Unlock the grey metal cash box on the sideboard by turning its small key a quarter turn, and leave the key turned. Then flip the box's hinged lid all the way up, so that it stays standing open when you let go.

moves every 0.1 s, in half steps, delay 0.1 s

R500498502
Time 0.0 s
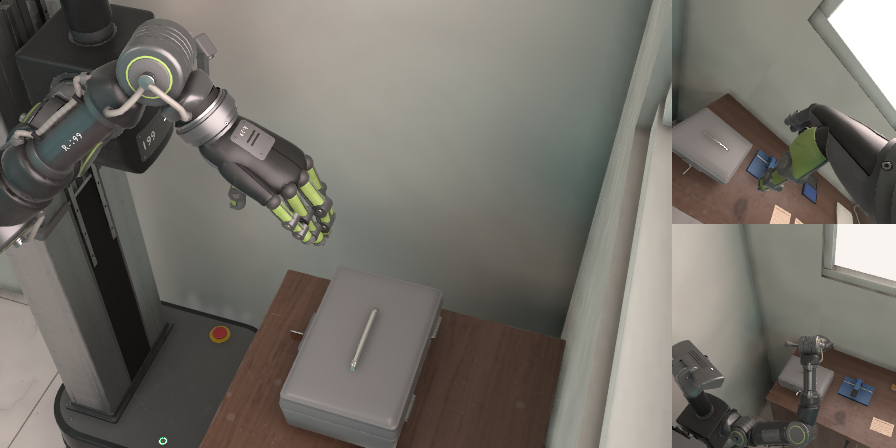C546 R480670420500600500594500466084t516498613i525600610m507602614r489602610l471598591e397675428

hold
Rr499492502l500498501
Rr498467499l501481506
Ri501500500r499447479l502457498
Rr500456457l503450476
Rr501479457l503468463
Rr501498474l501490471
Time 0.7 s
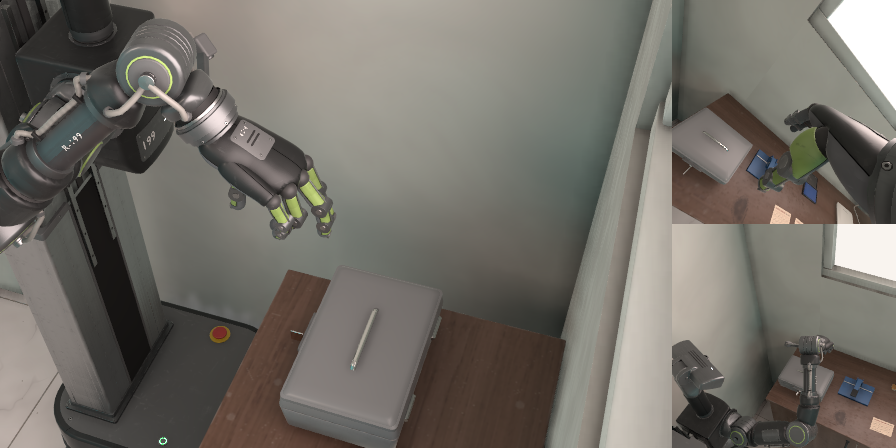C546 R480670420500600500594500466084t516498613i526600610m507602614r487549591l473555589e397675428

Rr501501491
Rr500500497l500500495
R499494504
R499484504e500486500
R500468502e500470500
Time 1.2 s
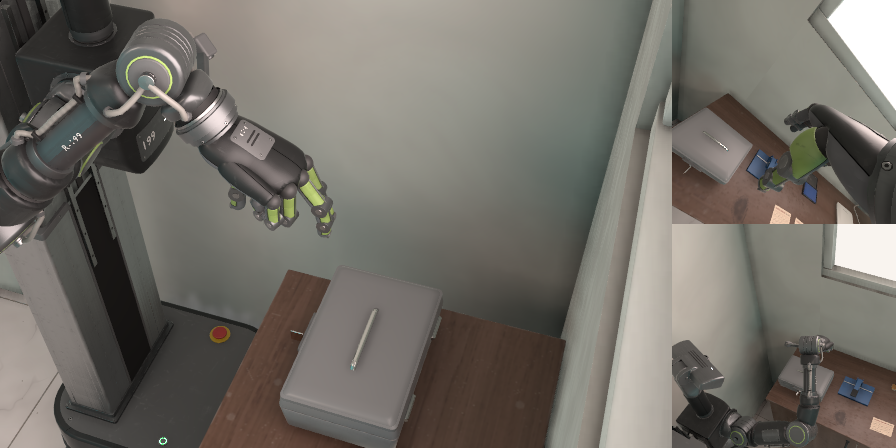C546 R480670420500600500594500466084t516498613i526600610m507602614r488546564l474544558e397674428

R502452502e502456500
R501446504e502450502
R499448504e502452502
R500456502e500460500
R500460502e498462498
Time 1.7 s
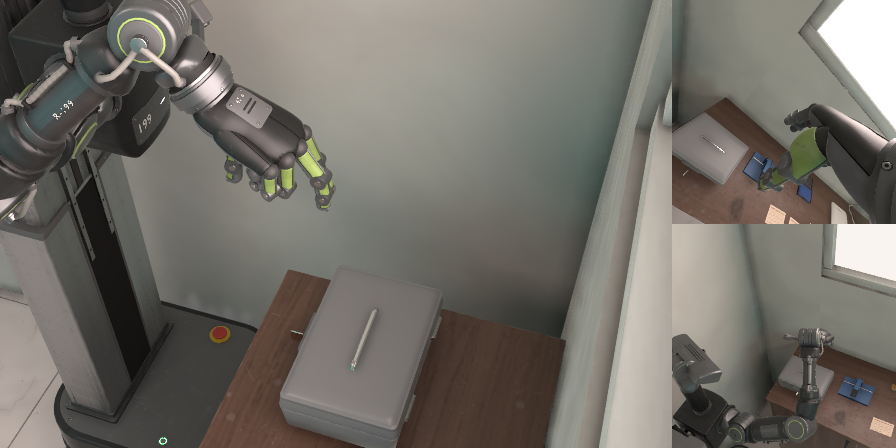C546 R480659420500600500594500466084t516498613i526600610m507602614r488546564l474544558e397664428

R500456502e498458500
R499456504e498456500
R501458504e500458500
R502458502e500460498
R500462502e498462498
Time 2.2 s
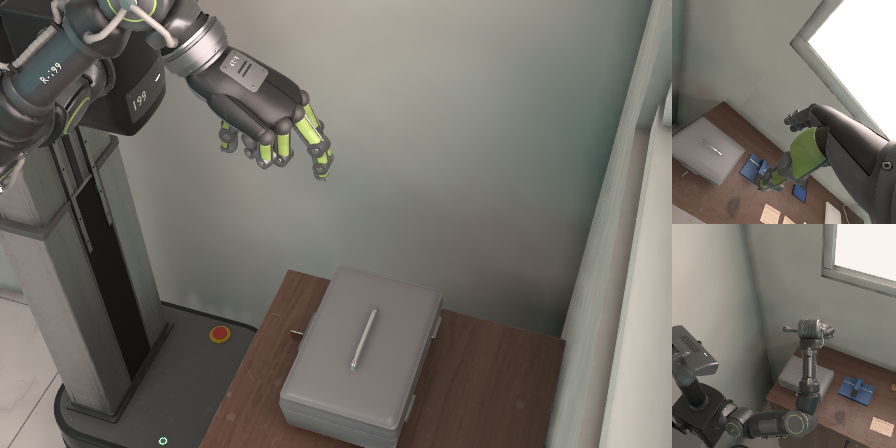C546 R480648420500600500594500466084t516498613i526600610m507602614r488546564l474544558e397653428

R500474502e494472497
hold
hold
hold
hold
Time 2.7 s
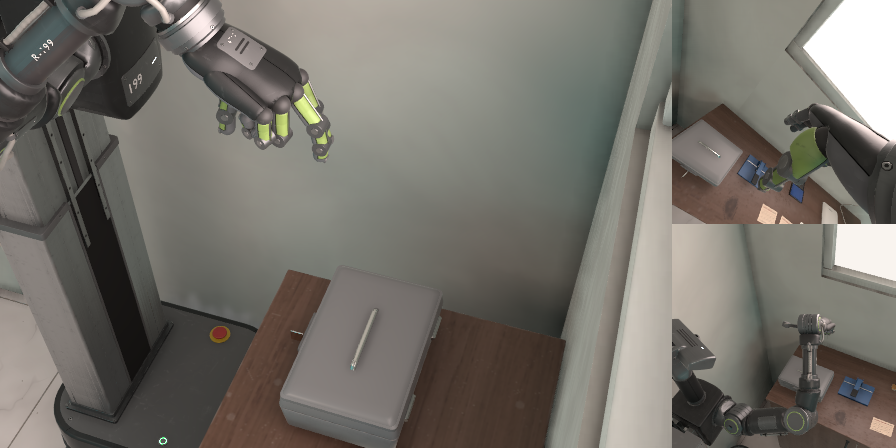C546 R480643420500600500594500466084t516498613i526600610m507602614r488546564l474544558e396647428

hold
R505506509493496505500t500504500i500497501m500496500
R512518514486490512500t500509500i500492502m500491500
R521532521479484521500t500512500i500490503m500488500
R528544527473478528500t500511500i500492502m500488500
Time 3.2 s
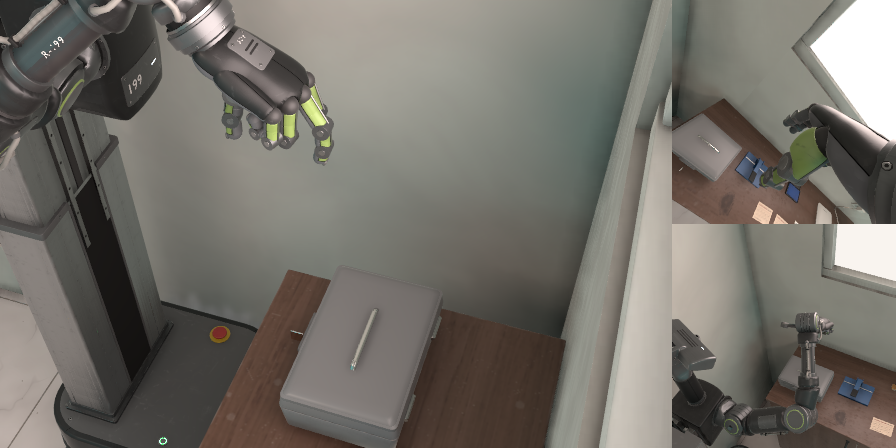C546 R481645421495600494595503470075t516504614i526595611m506596614r488546564l474544558e398647428

R529554533468470536500t500511500i500492502m500488500
R527562537463464541500t500510500i500490502m500488500
R519564537461460543500t500510500i500489501m500488500
R510564538463460545500t500509500i500488501m500488500
R502558537465460545500t500509500i500491500m500488500
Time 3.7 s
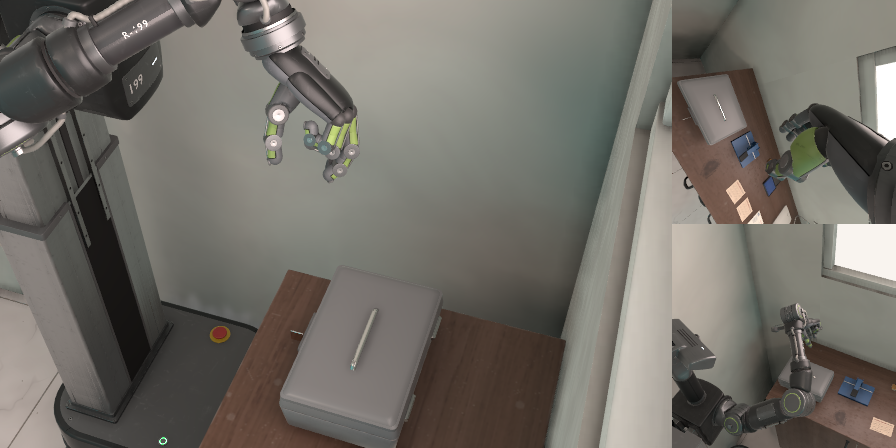C546 R487660429469586459595531493043t516520614i526580614m506577614r488546564l474544558e407642431

R496556536467458545500t500510500i500491500m500495500e537494510
R491552533469456546500t500508500m500497500
R485552532468456548500t501508498i499498500m500495499r500500499
R481550531470456548500t500502500i500499500m500497500
R477548533472456548500t500502500i500499500m500499500e518472527
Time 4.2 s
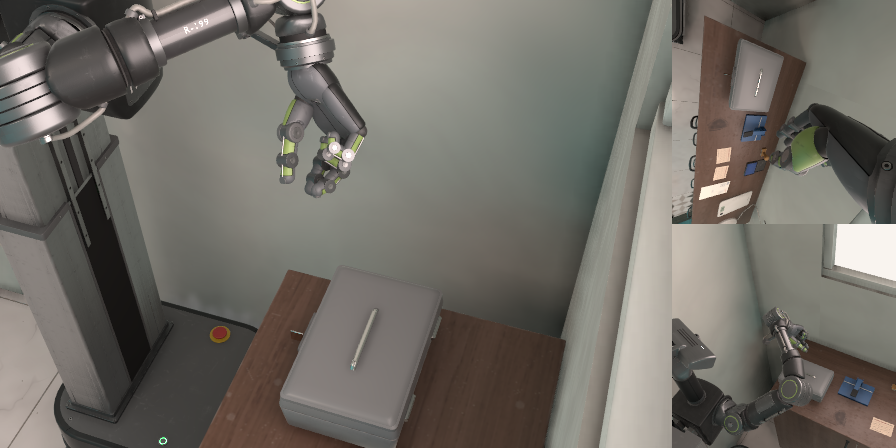C546 R485674436462553424572568511020t517532613i526570614m506567614r488546564l474544558e415639434

R471544528474458549500t501513496i499492499m500495498r500500499l500500499e513466530
R467540527474458549500t500501500i500498500m501500500r500500501l501500500e514472526
R465540527476456549500t500506498i500497499m500497499r500501500l501500500e516476527
R466540525478456551500t499495502i500501500m500503501r500500501l500500501e516480527
R464538523478458551500i500501500e519486523
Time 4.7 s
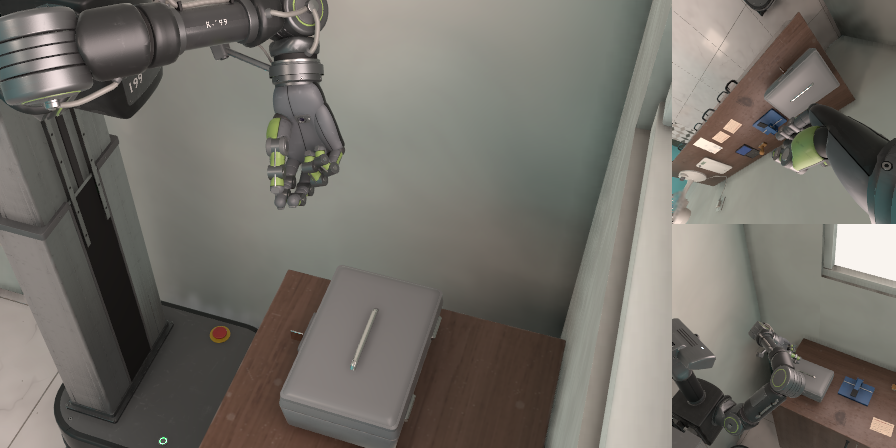C546 R478685442481519404530595513011t517538612i525565613m507564613r488546563l475544558e420633441

R464540523478458551500e520482529
R464542521480458552500e521482532
R465542517480458552500
R467546515482458554500
R470548513482458554500e536492540
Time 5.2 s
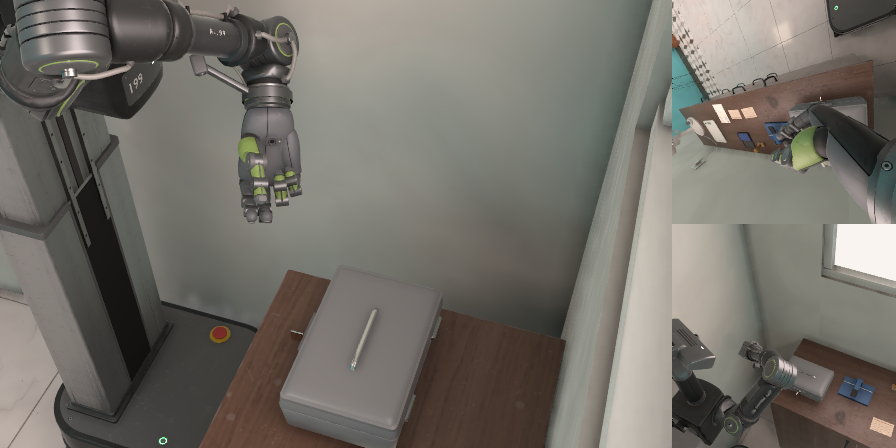C546 R470695446516499401481598496017t516534613i525567613m507567614r488546564l474544558e425629448

R472552512482458554500e542494545
R474556512480458553500e550508540
R478562509482460554500e558526533
R485566506482460554500e560534534
R488572502481460556500e563544538
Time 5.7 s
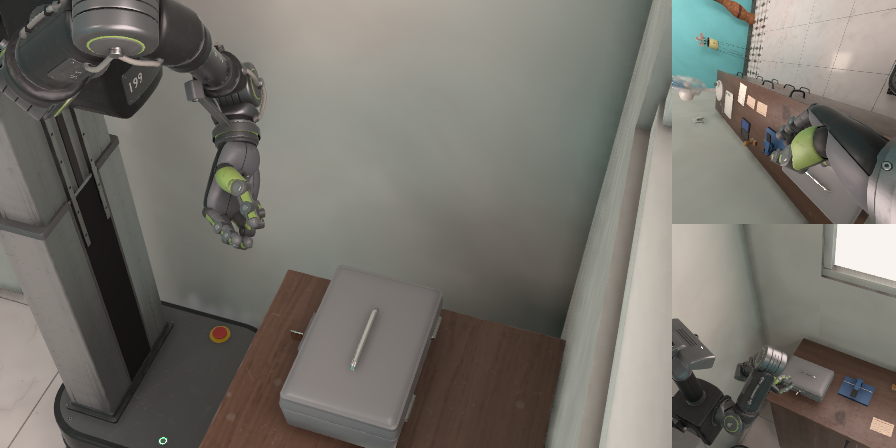C546 R464710449551499414445576466017t516534613i525567613m507567614r488546564l474544558e437630458

R492574501481460556500e563552540
R498580500481460556500e560562542
R503586496481460556500e556572543
R505592495479460555500e552582544
R509592493480462553500e543584539
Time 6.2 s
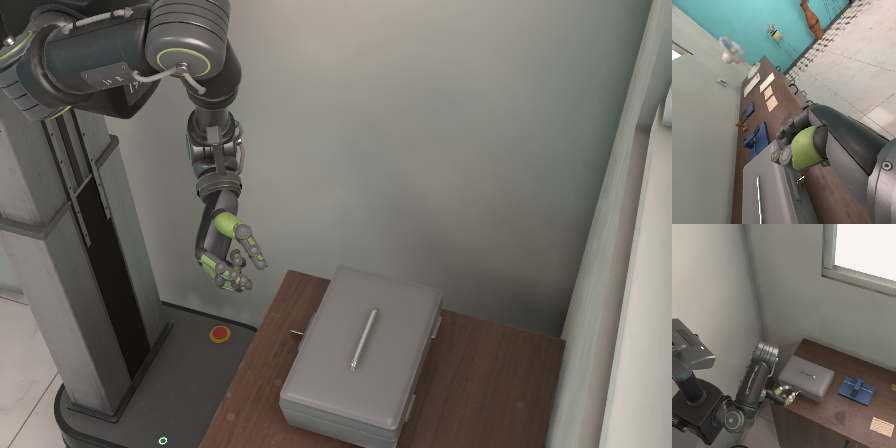C546 R464731448575518436434535433017t516534613i525567613m507567614r488546564l474544558e453645468

R511584494482468548500e529578523
R511572494486472540500e518566515
R509554493489478531500e510550514
R505538497493484521500
R502520500496492512500
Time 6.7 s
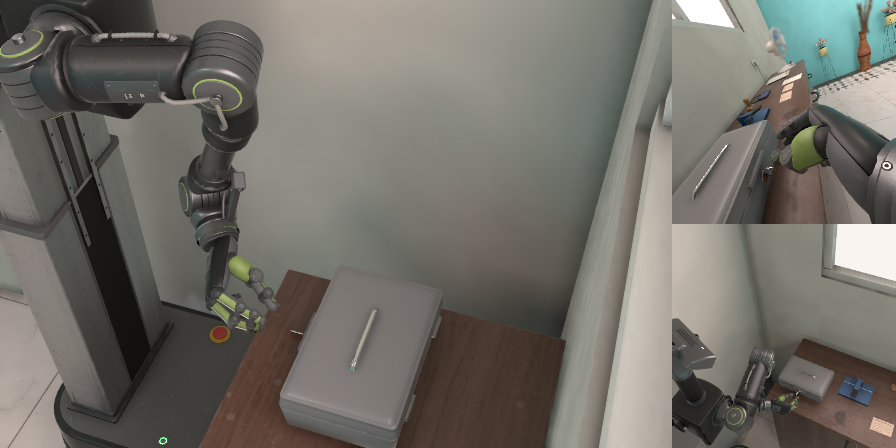C546 R467751447579538452447502415017t516534613i525567613m507567614r488546564l474544558e461664475

hold
hold
hold
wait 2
R500496502
hold
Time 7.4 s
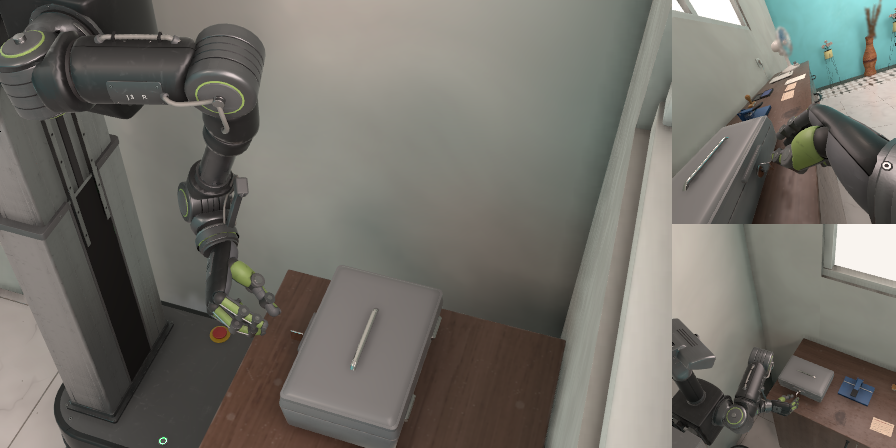C546 R467753447579541453449500414017t516534613i525567613m507567614r488546564l474544558e461666476

hold
hold
R506504501
R514510500
R524518500
R533522499
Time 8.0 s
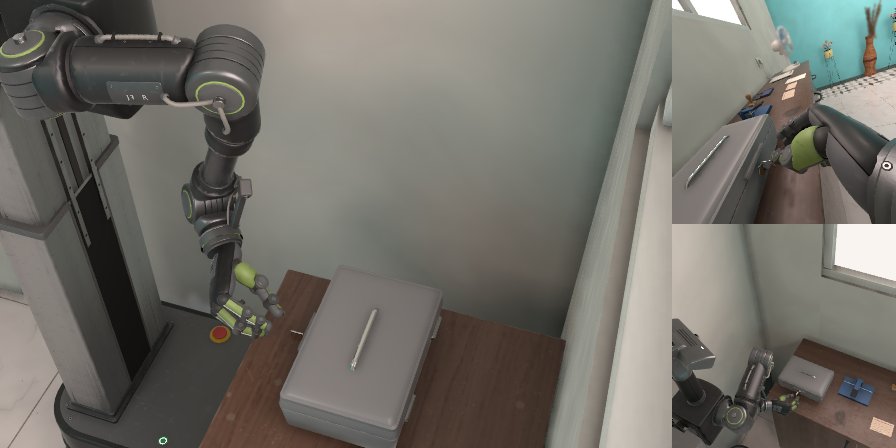C546 R469754447579540453449500414017t516534613i525567613m507567614r488546564l474544558e461666477

R535524497500498500500
R531520497e500518498
R525516496e499514492
R521510495
R513504496
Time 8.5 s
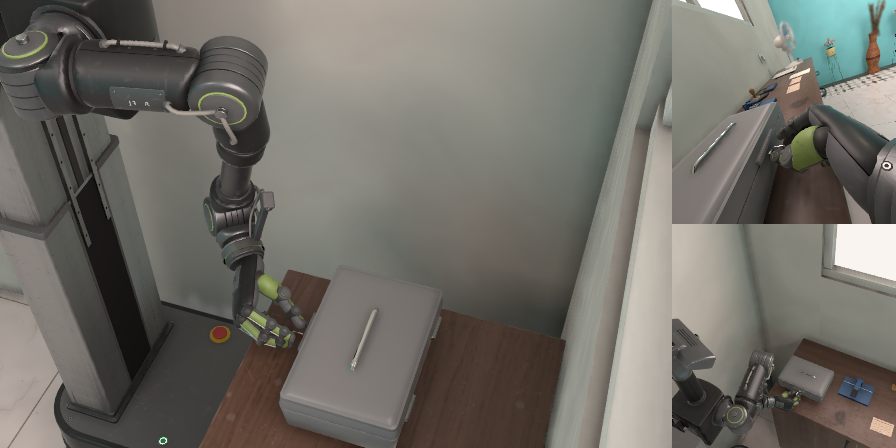C546 R477759445579540454450500414017t516534613i525567613m507567614r488546564l474544558e462670477

hold
hold
hold
Rt500506500i500499500m500495500
hold
Rt500506500m500495500
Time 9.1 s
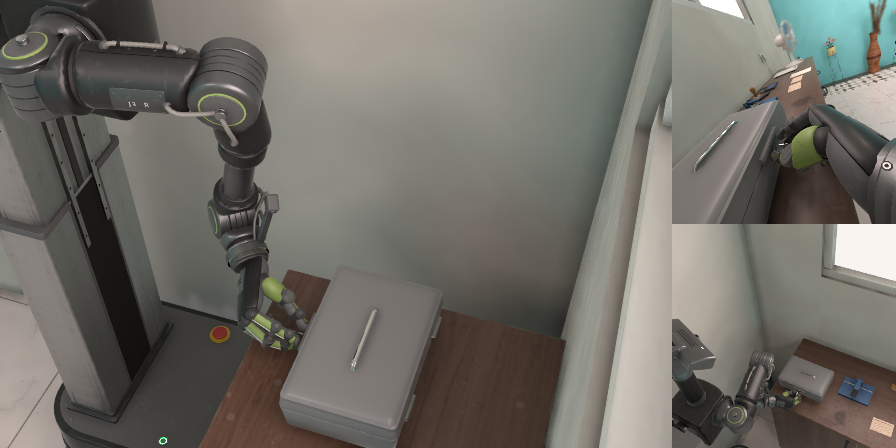C546 R478760445579540454450500414013t516536614i525567613m507565614r488546564l474544558e461671476

Rt500506500i500498500m500495500
Rt500505500i500498500m500495500
Rt500505499i500497499m500495500
Rt500504499i500496499m500499500
Rt500502499
hold
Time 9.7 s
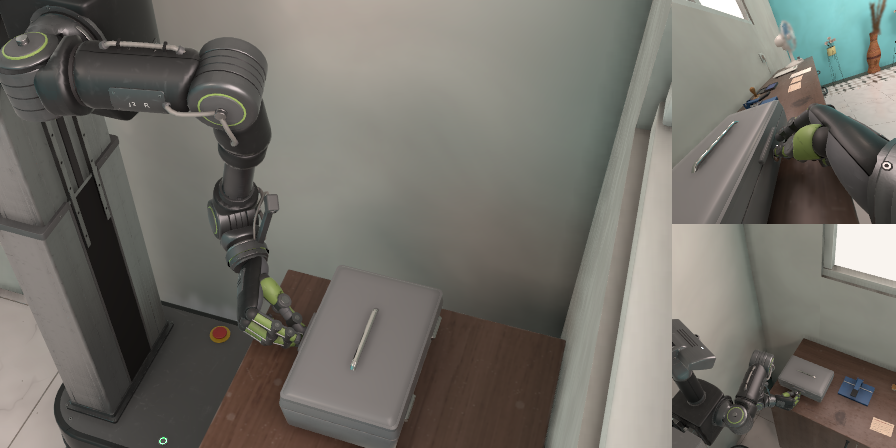C546 R478760445579540454450500414002t516543614i525562612m507559615r488546564l474544558e461670476

hold
Rt500501500
Rt500498500
hold
hold
Ri500505501m500498499
